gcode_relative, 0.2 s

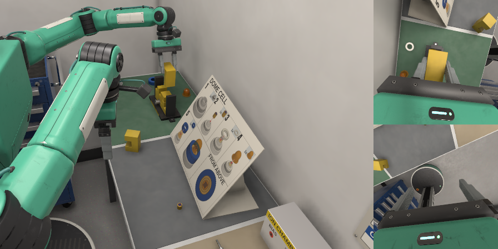R 421 -218 316, 0 0 -100, 0 -100 0, 110. L 633 330 208, 8 -36 -93, -98 -22 0, 40. Camera 483 -848 834, 16 78 -60, 99 -15 7

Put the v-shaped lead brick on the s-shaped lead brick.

T1 G91 G1 X0.1 Y-0.3 Z-0.1
T2 G91 G1 X0.3 Y0.7 Z-8.7 A-0.2 B-0.1 C-0.3 S0.0
